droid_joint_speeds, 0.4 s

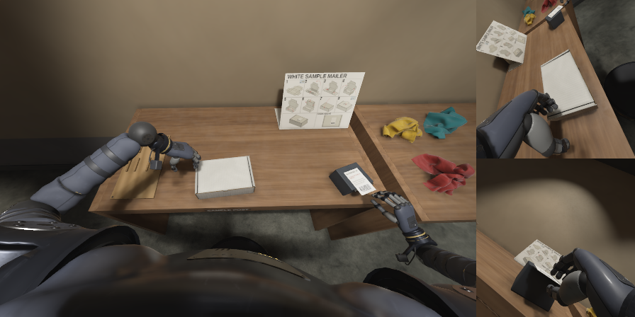R joints 19 59 -89 36 59 91 29, 409 -522 79, 76 41 -50, 45 24 86, 18, tips 15 31 124, 21 64 125, 4 64 125, -13 64 122, -28 66 110. L joints 12 56 -23 117 67 -75 -26, 406 268 155, -11 18 -98, -49 85 21, 62, tips 15 -8 124, 21 -85 125, 4 -86 125, -13 -86 122, -28 -88 109. Torso joints 824. Base. Head 8 57. Camera 119 10 721, 53 8 -84, 14 -99 0

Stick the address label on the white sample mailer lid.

[0.10, -0.04, 0.02, 0.05, -0.06, -0.14, -0.02, 0.81, 0.000, 0.000, 0.000, 0.000, 0.000, 0.000, 0.000, 0.000, 0.000, 0.000, 0.000, 0.000, 0.000, 0.000, 0.000, 0.00, 0.00, 0.00, 0.00, 0.00, 0.00, 0.00, 0.35, 0.000, 0.000, 0.000, 0.000, 0.000, 0.000, 0.000, 0.000, 0.000, 0.000, 0.000, 0.000, 0.000, 0.000, 0.000, 0.000, 0.000, 0.000, 0.000, 0.00, 0.00]
